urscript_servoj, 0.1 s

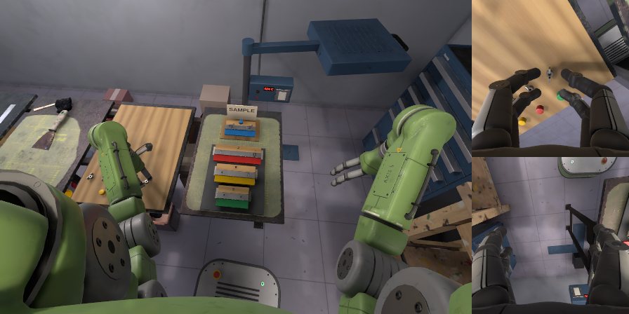R joints 18 -31 95 52 111 158 3, 433 -310 204, 0 0 -100, 0 100 0, 126, tips 18 -74 147, 18 74 147, -18 74 147, -18 -74 147. L joints 36 -26 76 48 42 -121 57, 395 424 63, 0 0 -100, -62 -78 0, 30, tips 19 23 147, 18 -23 147, -18 -23 146, -18 23 147. Torso joints 750. Base. Camera 100 12 783, 52 9 -85, 17 -99 0
servoj([0.3107, -0.5411, 1.6658, 0.9074, 1.9387, 2.7597, 0.0580]) # right
rq_move(0) # right
set_thumb([0.018, -0.074, 0.147]) # right
set_index([0.018, 0.074, 0.147]) # right
set_middle([-0.018, 0.074, 0.147]) # right
set_ring([-0.018, -0.074, 0.147]) # right
servoj([0.6269, -0.4520, 1.3331, 0.8349, 0.7309, -2.1199, 1.0002]) # left
rq_move(195) # left
set_thumb([0.019, 0.023, 0.147]) # left
set_index([0.018, -0.023, 0.147]) # left
set_middle([-0.018, -0.023, 0.146]) # left
set_ring([-0.018, 0.023, 0.147]) # left
set_torso([0.750])
set_base([0.000, 0.000, 0.0000])

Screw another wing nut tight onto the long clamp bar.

servoj([0.6291, -0.4416, 1.3108, 0.8302, 0.7167, -2.0960, 0.9928]) # left
rq_move(219) # left
set_thumb([0.019, 0.017, 0.147]) # left
set_index([0.018, -0.017, 0.147]) # left
set_middle([-0.018, -0.018, 0.146]) # left
set_ring([-0.018, 0.018, 0.147]) # left
